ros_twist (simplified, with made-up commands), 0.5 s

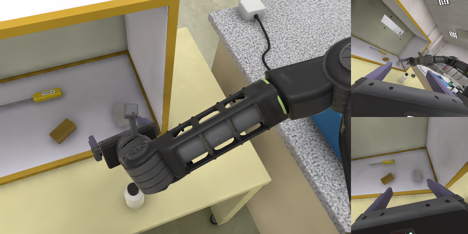R 560 -309 125, 63 -32 -71, -45 -89 0, 110. L 417 87 265, 36 -93 -7, -83 -36 42, 110. Camera 284 -86 771, 25 -45 -86, -82 -57 7

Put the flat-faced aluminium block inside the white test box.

finished: true
